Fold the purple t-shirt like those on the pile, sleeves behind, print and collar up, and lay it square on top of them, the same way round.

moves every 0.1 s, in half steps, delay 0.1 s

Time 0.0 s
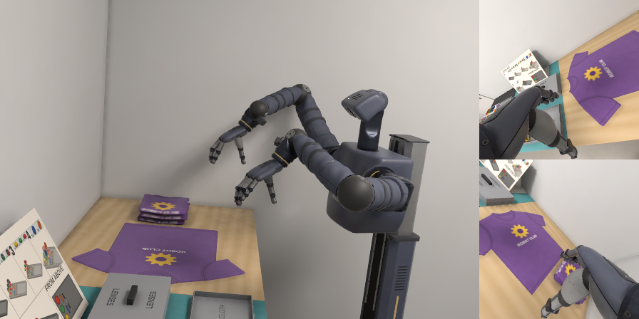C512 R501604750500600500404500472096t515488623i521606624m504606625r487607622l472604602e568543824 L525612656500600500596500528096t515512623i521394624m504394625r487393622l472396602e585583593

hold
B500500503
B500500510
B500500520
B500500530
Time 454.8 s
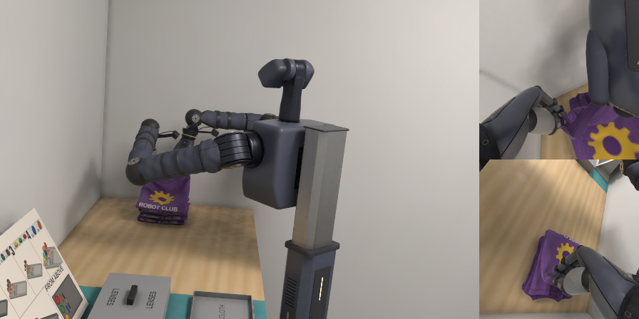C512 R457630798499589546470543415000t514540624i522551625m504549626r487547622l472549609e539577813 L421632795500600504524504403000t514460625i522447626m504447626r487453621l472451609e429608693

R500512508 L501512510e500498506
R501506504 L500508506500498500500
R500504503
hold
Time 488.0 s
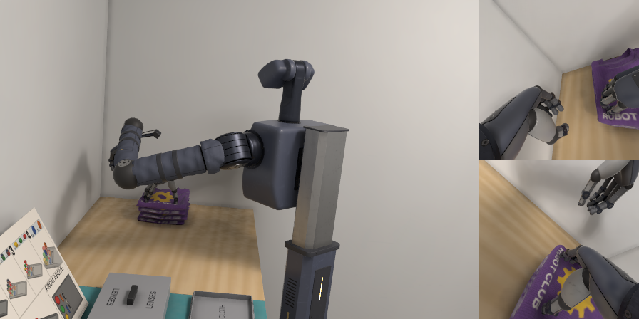C512 R438657775496600500400496492096t516491623i521606624m504606625r487607621l472604602e537595809 L403628763500600500550500414026t515474624i521433625m504433625r487433622l473431609e424604666

R500504500t500501500
hold
Rm501500501
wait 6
R500504500
R500504497i501499500m500500499
R500504494t500502501
R502504493
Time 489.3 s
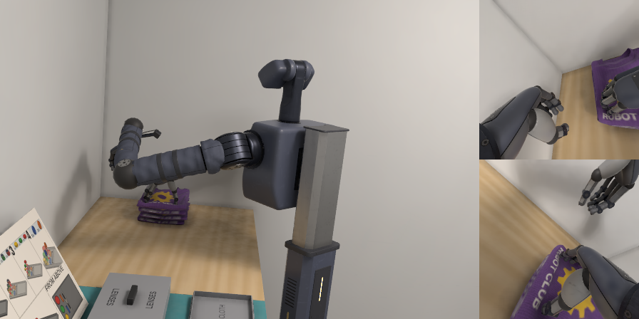C512 R438657775496600500400496492096t515491623i521605624m504606625r487607621l472604602e536595809 L403628763500600500550500414026t515474624i521433625m504433625r487433622l473431609e424604666

R502504493
R500504492t502501500
R500504492
R500504492i500498500
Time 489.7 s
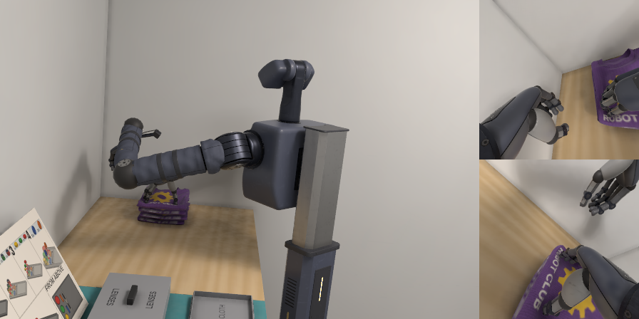C512 R438657774496600500400496492096t514491623i521605624m504606625r487607621l472604602e536595809 L403628763500600500550500414026t515474624i521433625m504433625r487433622l473431609e424604666

R502504490i500497501
R502504490t504501500i500496501
R500504492t504501501i500494502m500500501
hold
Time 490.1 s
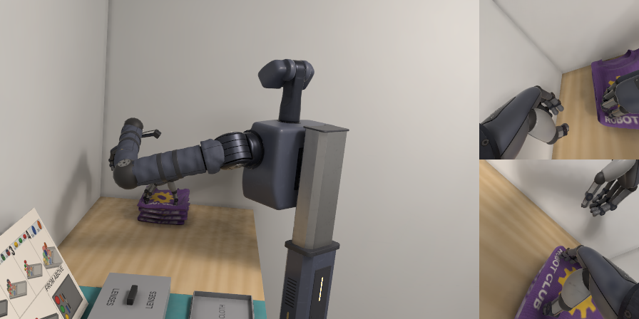C512 R438658773496600500400496492096t514491623i521603625m504606625r487607621l472604602e536596809 L403628763500600500550500414026t515474624i521433625m504433625r487433622l473431609e424604666

R500504494t504501501i500494502
Rt505501500i500495501
Ri500495501
hold
hold
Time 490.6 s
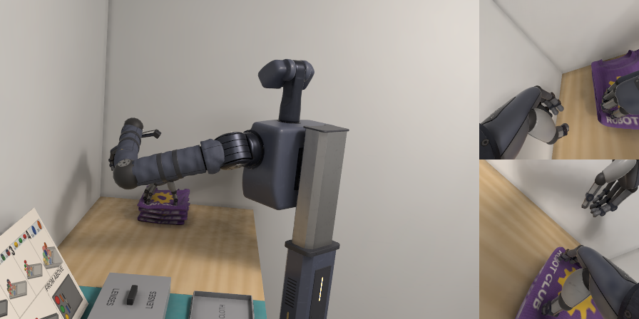C512 R438657772496600500400496491096t516491623i521597626m504606626r487607621l472604602e536596809 L403628763500600500550500414026t515474624i521433625m504433625r487433622l473431609e424604666

Rt503501501i500497501
hold
Rt503502501
Rt503501500
Ri500498500m501500499
Ri500499500
hold
Ri499500500
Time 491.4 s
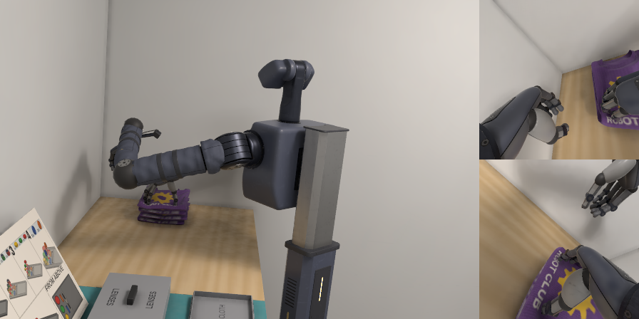C512 R438657772496600500400496491095t516491623i520597626m504606625r487607621l472604602e536596809 L403628763500600500550500414026t515474624i521433625m504433625r487433622l473431609e424604666

hold
Ri500499500
Ri500499500
hold
Ri500499500
Rm500500501
Ri501498501
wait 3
Rt502501500i500499500
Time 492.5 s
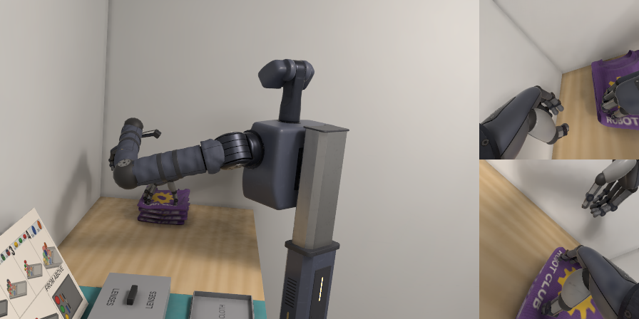C512 R438657772496600500400496491095t516491623i521597627m504606626r487607621l472604602e536596809 L403628763500600500550500414026t515474624i521433625m504433625r487433622l473431609e424604666

Ri500500499
Ri500501499m499500500
hold
Rt502501501
Ri501499501
Ri501498501
Ri500497501
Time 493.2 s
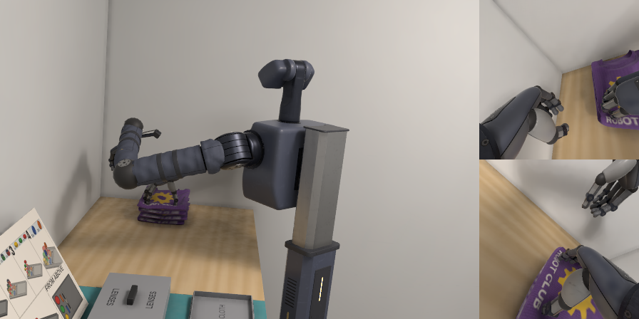C512 R438657772496600500400496491096t515491623i521598626m503606626r487607621l472604602e536596809 L403628763500600500550500414026t515474624i521433625m504433625r487433622l473431609e424604666

Rt503501500m501500500
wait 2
Lt500502500i500498500m500498500r500497499l500498500
R501500499 Lt500510500i500490500m500490500r500490500l500489500
R501492499 Lt500519500i500482500m500482500r501486500l500481500
R500480497 Lt500525500i500476500m500481501r501480501l500479498
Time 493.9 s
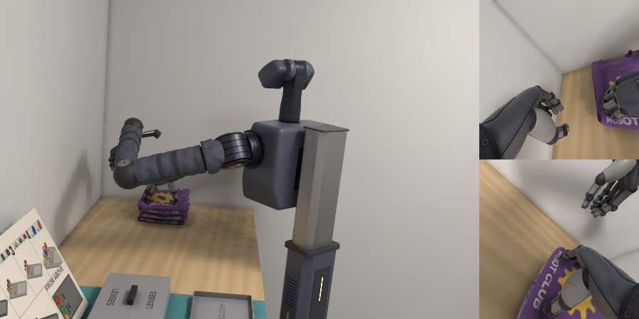C512 R438657772496600500400496491095t516492623i521597626m504606626r487607621l472604602e536595809 L403628763500600500550500414036t515478624i521427625m504427625r487427622l473425610e424604666

R500466500i501499500 Lt500526500i500474500m500478501r500475500l500480495
R503456500t499498500i501506499 L500498497t500521499i500481500m500477500r500476500l500485494
R509452497500498500500t498496500i500509498 L502496496t500514498r500483499l500489495
R520450489500496500500t497496500i500509498 L500494494i500495499r500491499l499493497
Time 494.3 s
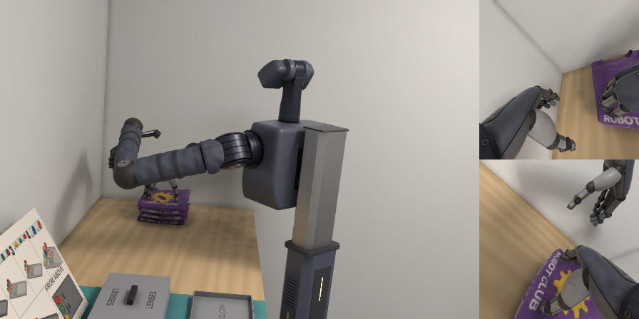C512 R439651772496600500400496491095t518492623i521597626m504606626r487607621l472604602e536593810 L402628763500600500550500414090t515506624i521399625m504403626r488402623l472402606e424604666

R536452480500494500500e518466519 L500494494
R552458470500492500500 L499494493501502499500l500499499
R560464465500490500500 L500494492
R559472460499488499500 L500494492500502500500
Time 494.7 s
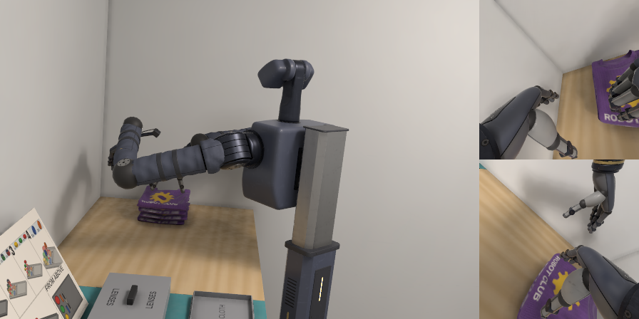C512 R447640767496600500401496486096t515488623i521605624m504606626r487607621l472604602e542586815 L402627761500600500550500413096t515512623i521394624m504394625r488393622l472398603e424603664

R553478460500490497500 L500492492
R549480459500490497500 L499492490500502500500
R548482457500490497500 L499494490
R548484454500490497500e508488506 L499496490500502500500
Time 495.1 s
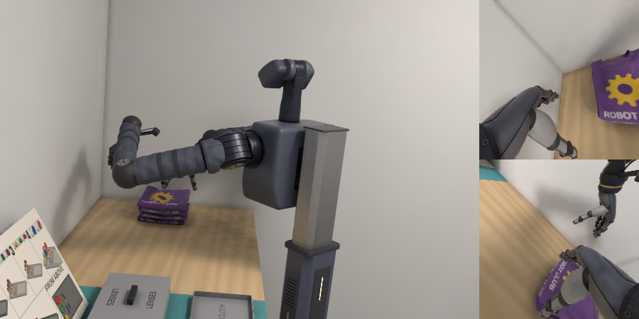C512 R459635758497600499402497479096t515488623i521605624m504606626r487607621l472604602e545584817 L402625759500600500548500413096t515513623i521394624m504394625r488393622l473399604e424602662

R548486452500492497500e503488503 L500494492
R548490449500492497500e497490500 L500494492500502500500
R546492447500490497500e494494497 L499496490
R542490449500490497500e490492496 L497494491500502500500e499496493
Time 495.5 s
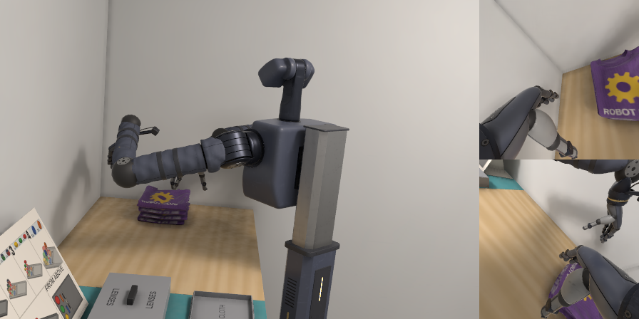C512 R469632748498600500404498472096t515488623i521605624m504606626r487607621l472604602e545582817 L402624758500600500547500412096t515513623i521394624m504394625r488393622l473399604e424601660

R539494451500492497500e486494491 L499494493
R535500458500494497500e487498493 L502498493e499504496
R525496468500494500500 L499494496500502500500
R517500478 L502500496
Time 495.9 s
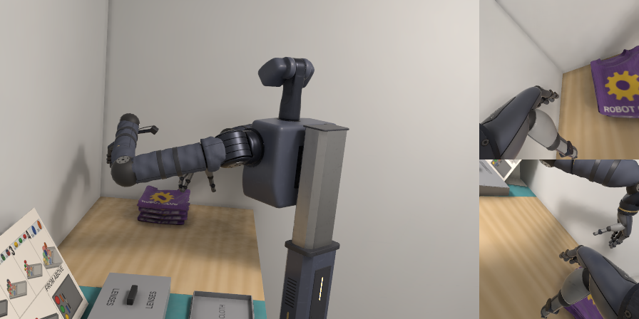C512 R476631739499600500405499468096t515488623i521605624m504606626r487607621l472604602e543580816 L401623756500600500547500412096t515513623i521394624m504394625r488393622l473399604e424600659

R510496488499498499500
R506500494
hold
hold
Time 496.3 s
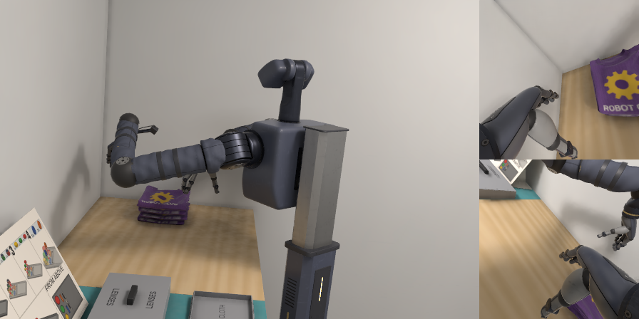C512 R479631735500600499406500466096t515488623i521605624m504606626r487607621l472604602e542581815 L402623756500600500546500411096t515513623i521394624m504394625r488393622l473399604e424600659

hold
hold
hold
hold
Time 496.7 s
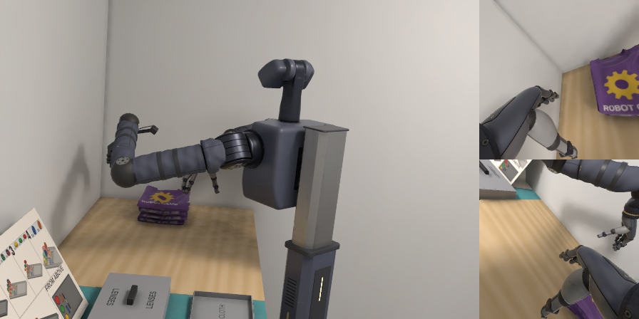C512 R479631735500600499406500466096t515488623i521605624m504606626r487607621l472604602e542581815 L402623756500600500546500411096t515513623i521394624m504394625r488393622l473398604e424600659

hold
hold
